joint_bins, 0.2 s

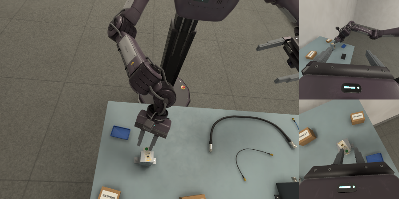R joints 50 26 -38 72 -62 -64 -74, 693 -225 971, 53 -18 -83, -33 -95 -1, 33. L joints 39 57 -15 110 -65 31 -114, 493 125 1227, 17 -94 -30, -97 -21 9, 110. Torso joints 792. Camera 834 -266 1542, -50 8 -86, -3 99 10

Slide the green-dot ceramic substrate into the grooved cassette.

123 145 119 144 139 154 106 77 128 128 128 128 128 128 128 255 128
